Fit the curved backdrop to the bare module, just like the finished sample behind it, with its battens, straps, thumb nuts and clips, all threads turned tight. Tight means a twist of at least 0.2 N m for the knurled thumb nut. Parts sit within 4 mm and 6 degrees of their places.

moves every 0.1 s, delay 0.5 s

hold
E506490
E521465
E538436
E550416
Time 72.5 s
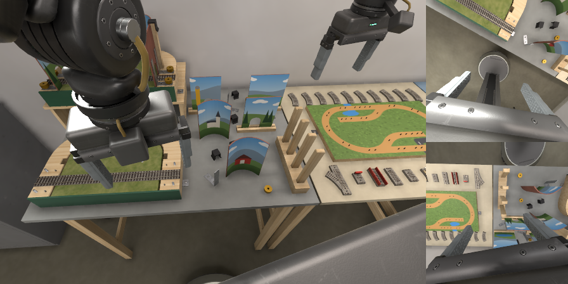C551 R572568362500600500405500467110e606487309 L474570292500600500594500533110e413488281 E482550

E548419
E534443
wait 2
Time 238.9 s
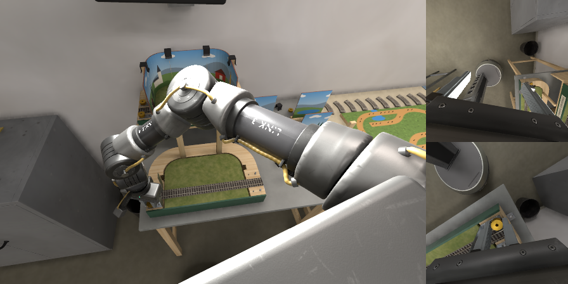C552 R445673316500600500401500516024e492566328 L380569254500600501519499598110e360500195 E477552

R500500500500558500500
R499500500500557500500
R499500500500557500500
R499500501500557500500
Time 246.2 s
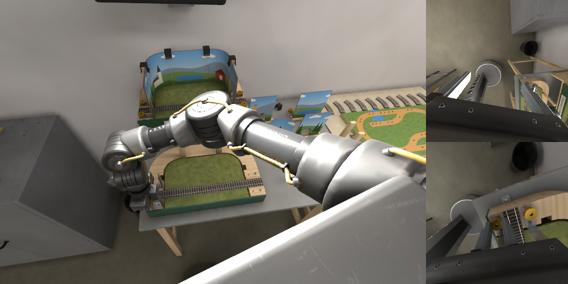C552 R445674315500600500505500600023e499581329 L380570254500600501519499598110e360500195 E477552

R500500501500559500500e500501500
R500500501500559500500e500499501
R500500501500558500500e498500500
R500500501500558499500e501500500
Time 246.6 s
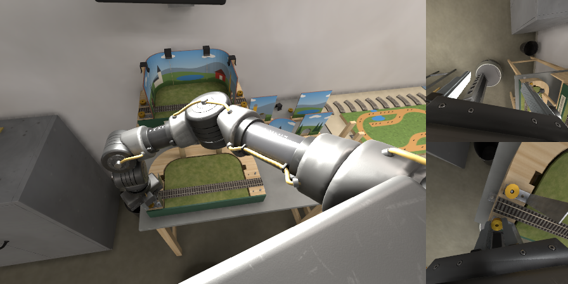C552 R445674316500600499578500563023e499582329 L380569254500600501519499598110e360500195 E477552

R500500501500558499500e499500499
R500500501500559499500e500497500
R500500501500559499500e499500499
R501500501500559499500e499499500
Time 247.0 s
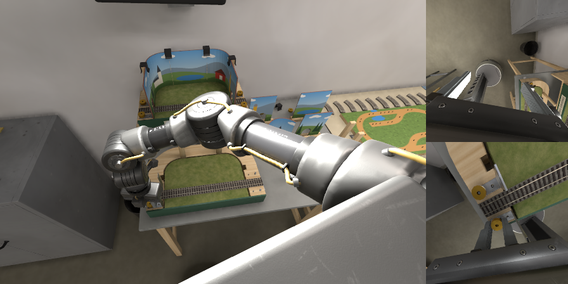C552 R445674316500600499598500483023e499582329 L380569254500600501519499598110e360500195 E477552

R501500501500558499500e500500500
R501500501500558499500e500501499
R501500501500559500500e500499500
R501500501500559500500
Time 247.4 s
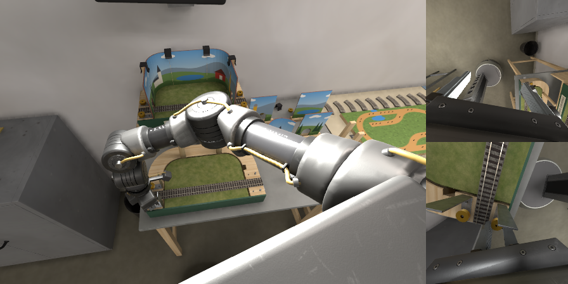C552 R444674316500600500552500415023e499582329 L380569254500600501519499598110e360500195 E477552

R500500500500558500500
R500500500500555500500
R500500500499535500500e501506499
R500500500500514500500
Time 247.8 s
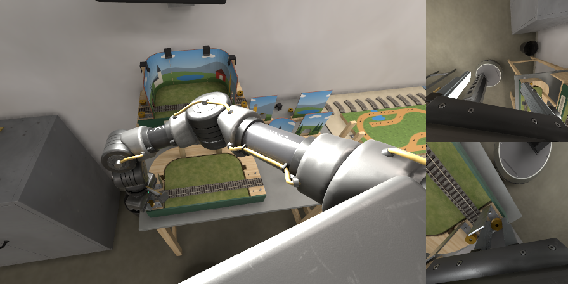C552 R445674316500600500471500404023e499582329 L380569254500600501519499598110e360500195 E477552

hold
hold
R500500500500500500510
R500500500500500500509
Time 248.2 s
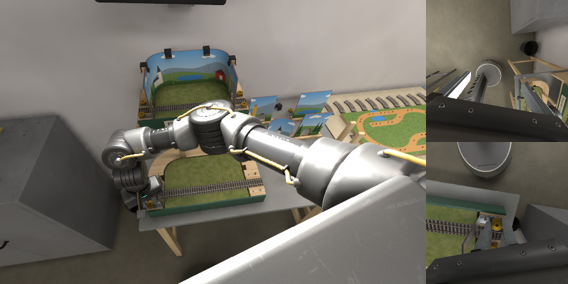C552 R445674316500600500411500454023e500586328 L380570254500600501519499598110e360500195 E477552

hold
hold
R500500500500495500500
R500499500500475500500
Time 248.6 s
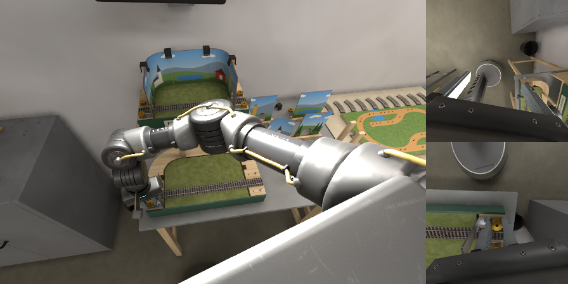C552 R445673316500600500409500459023e500586328 L380569254500600501519499598110e360500195 E477552

R501499500500453500500
R501500500500441500500
R500500500500439500500e494483502
R500500500500439500500
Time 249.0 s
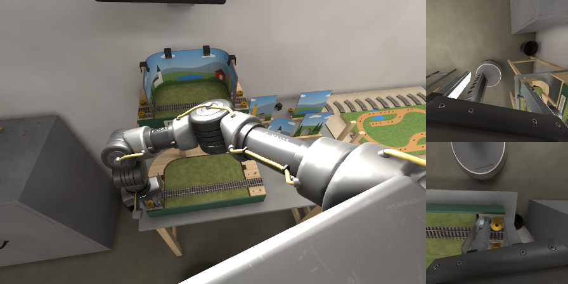C552 R445673316500600500409500458032e500586328 L380569254500600501519499598110e360500195 E477552

R500499500500439500500
R500500500500439500500e495482501
R501500500500439501500
R501500500500439500500e496489500
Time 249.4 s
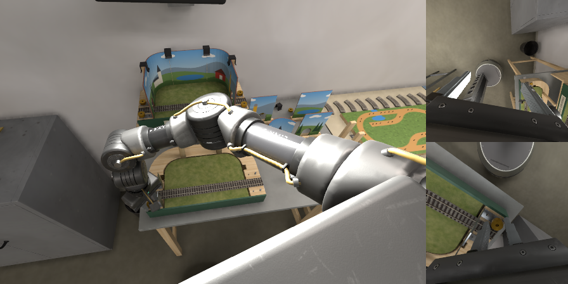C552 R445673316500600500454500411032e499582329 L380569254500600501519499598110e360500195 E477552

R500499500500440500500e497496499
R500500500500439500500e498499499
R500500500500439500500e501499500
R500500500500439500500e500499500
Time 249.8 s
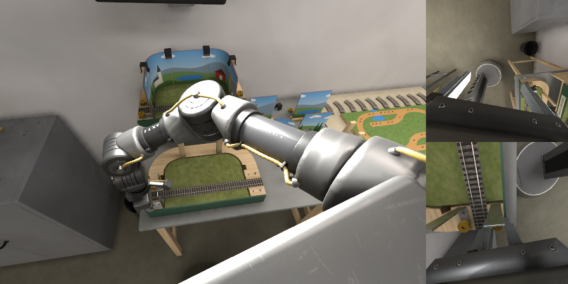C552 R444674316500600500541500409032e496575329 L380569254500600501519499598110e360500195 E477552

R500499500500439500500e500500500
R500499500500439500500e501502500
R500500500499439501500e501500501
R500500500499439501500e500499501
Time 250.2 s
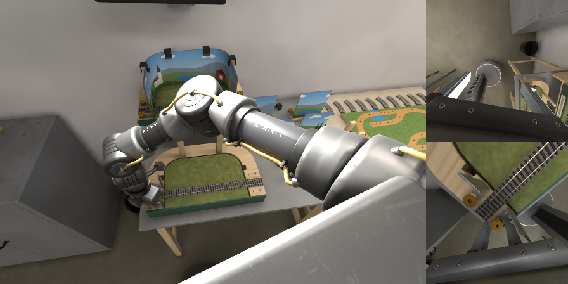C552 R445674316500600500596500473032e495572329 L380569254500600501519499598110e360500195 E477552

R501500500500440500500e500499500
R501500500500438500500e501500500
R500500500500439501500e502500501
R500500500500439501500e502501501
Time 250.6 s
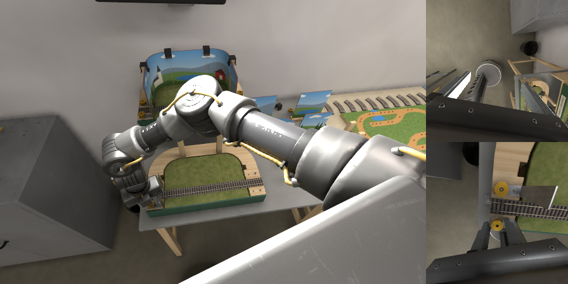C552 R444673316500600500582500558032e495572329 L380569254500600501519499598110e360500195 E477552

R500500500500439500500e499499499
R500500500500438500500e499499499
R500499500500439501500e500499501
R501500500500438501500e499496501
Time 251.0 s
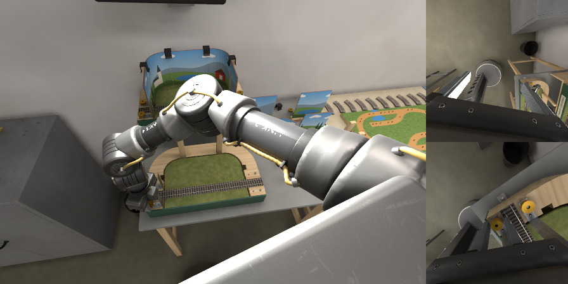C552 R445674316500600499507501600032e495572329 L380569254500600501519499598110e360500195 E477552

R501500500500443500469
R500500500500463500500
R500500500500486500500
hold
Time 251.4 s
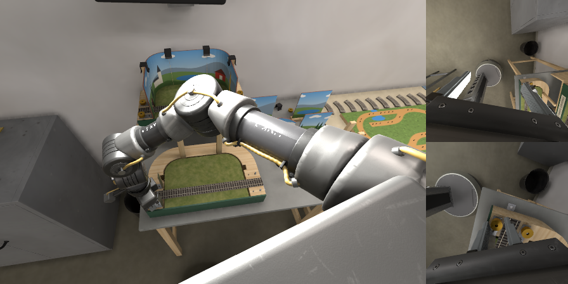C552 R444674316500600500427500568032e494572329 L380569254500600501519499598110e360500195 E477552

R500500500500504500500
R500500500500525500500
R500500500500548500500
R500500500500559500500
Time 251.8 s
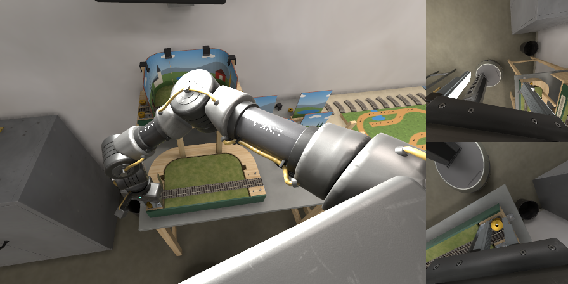C552 R445674316500600500400500510024e493569329 L380569254500600501519499598110e360500195 E477552

R500500500500561500500
R500500500500562500500
R500500500500562500500
R499500500500562500500
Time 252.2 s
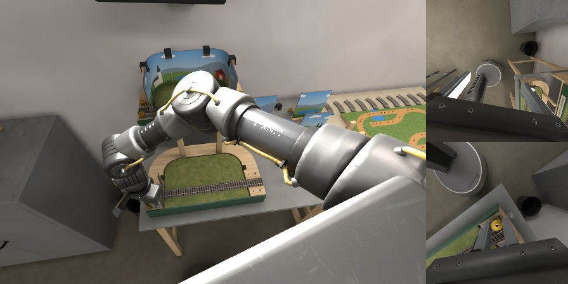C552 R445673316500600500405500532024e494570329 L380569254500600501519499598110e360500195 E477552

R499500501500561500500e503510498
R500500501500561500500e501504499
R501500501500561500500e500502500
R501500500500561500500e500499501
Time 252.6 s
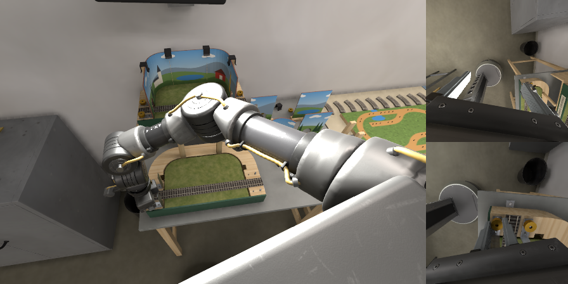C552 R445673316500600500465500594024e497577330 L380569254500600501519499598110e360500195 E477552

R500500500500561499500e499499499
R500500500500561499500e499502498
R500500500500561500500e500501500
R500500500500562500500e499500500
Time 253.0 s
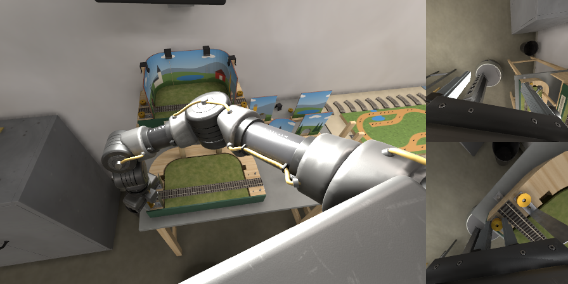C552 R444674316500600500550500587023e499582329 L380570254500600501519499598110e360500195 E477552

R500500500500562500500e500500500
R500500500500561500500e501501500
R500500500500561499500e499499499
R500500500500561499500e499499499
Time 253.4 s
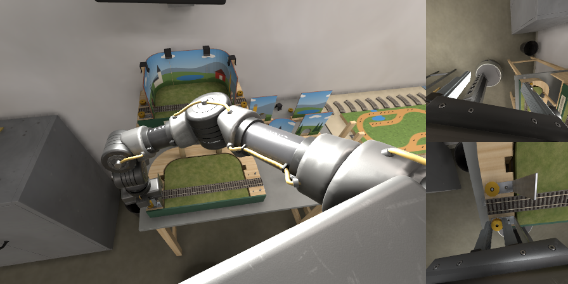C552 R444674316500600500599500517023e499582329 L380569254500600501519499598110e360500195 E477552

R500500500500561500500e500500500
R500500501500562500500e500500500
R500500501499561500500e498499500
R500500501499560500500e500501500
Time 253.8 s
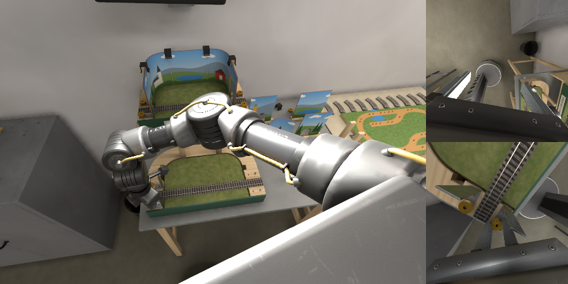C552 R445674316500600500575500433023e499582329 L380569254500600501519499598110e360500195 E477552

R500500501500562500500e500501500
R500500501500561500500
R500500501500558500500
R500500501500536500500
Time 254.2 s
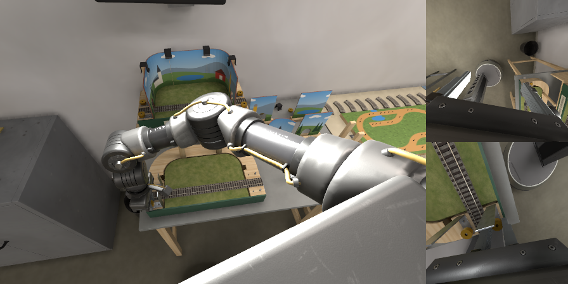C552 R445674316500600500496500400023e499582329 L380569254500600501519499598110e360500195 E477552

R500500501500515500500
hold
hold
R500500501500499500510
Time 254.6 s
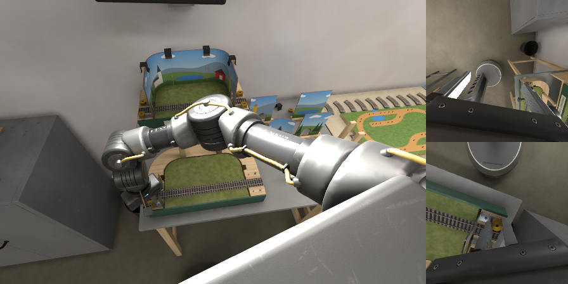C552 R445674315500600500420500439023e499583329 L380569254500600501519499598110e360500195 E477552

R500500501500499500509
hold
hold
R500500500500496500500
R500500499500475500500e497491502
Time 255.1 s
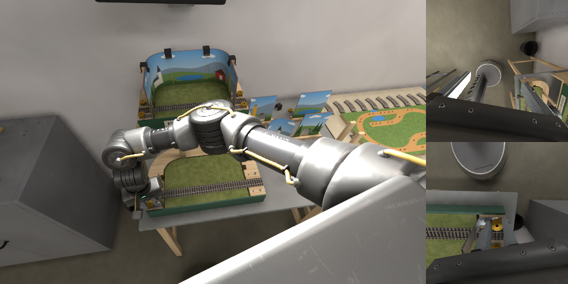C552 R445674316500600500409500459023e500586329 L380569254500600501519499598110e360500195 E477552

R500500499500453500500
R500500500500441500500
R500500500500439500500
R501499500500439500500e494482502
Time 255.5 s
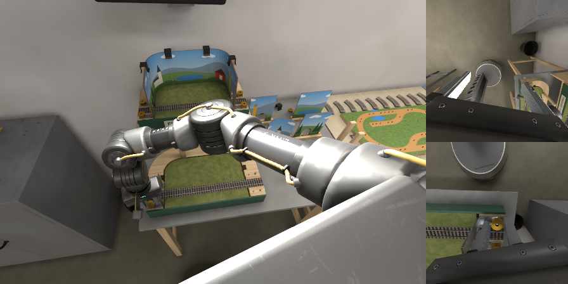C552 R445674316500600500409500459032e500586328 L380569254500600501519499598110e360500195 E477552

R501499500500439500500
R500499500500439500500
R500500500500439500500
R501500500500439500500e496490500
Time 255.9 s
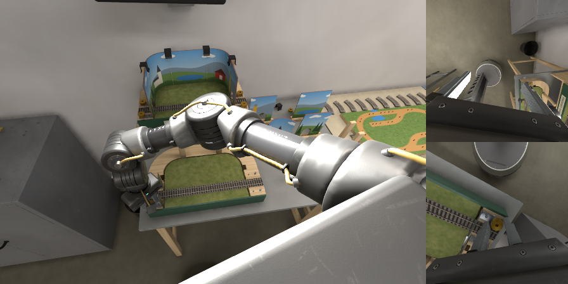C552 R444674316500600500445500417032e498581329 L380569254500600501519499598110e360500195 E477552

R501500500499439500500e499496500
R500500500499439500500e501501500
R500500500500439501500e502502501
R500500500500440501500e501501501
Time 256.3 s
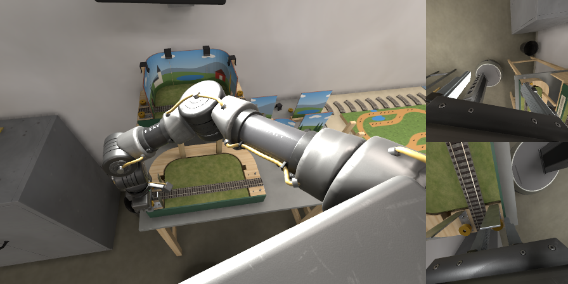C552 R444674316500600500530500405032e496575329 L380570254500600501519499598110e360500195 E477552

R500499500500439500500e501499500
R500499500500439500500e499499499
R500500499500439501500e499499500
R500501500500439501500e502501501
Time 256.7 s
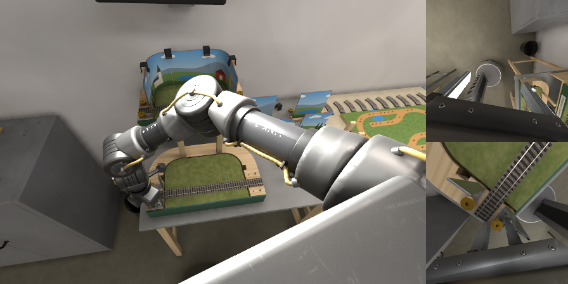C552 R445674316500600499593499463032e495572329 L380570254500600501519499598110e360500195 E477552

R501500500500439501500e501503501
R501500500500438500500e498499499
R500500500500438500500e499498499
R500499500500439501500e500499501
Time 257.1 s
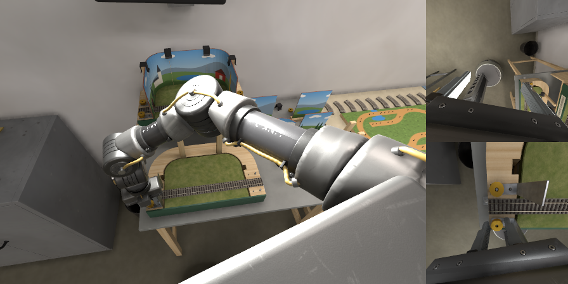C552 R445674316500600499588500548032e495572329 L380569254500600501519499598110e360500195 E477552

R500499500500439501500e501500501
R500500500500439500500e500501499
R500500500500440500500e500501499
R501500500500439500500e500499500
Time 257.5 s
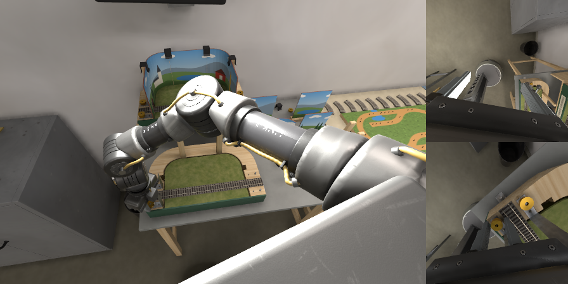C552 R445674316500600499518501598032e495572329 L380569254500600501519499598110e360500195 E477552

R500500500500443501469
R500500500500463500500
R500500500500486500500
R500500500500498500500
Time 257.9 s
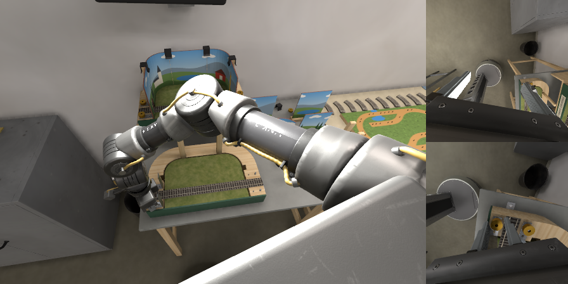C552 R445674316500600500435500576032e495572329 L380570254500600501519499598110e360500195 E477552

R500500500
hold
R500500500500504500500
R500500500500525500500
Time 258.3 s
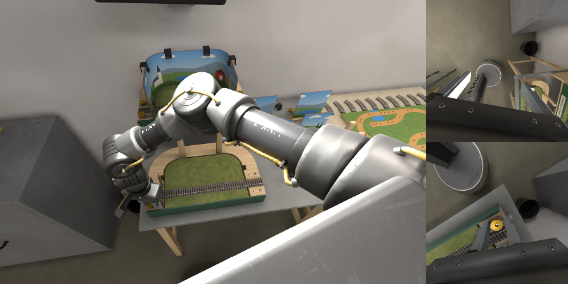C552 R444674316500600500401500512028e494570329 L380570254500600501519499598110e360500195 E477552

R500500500500547500500
R500500500500558500500
R500500500500561500500
R500500500500562500500
R499500500500561500500
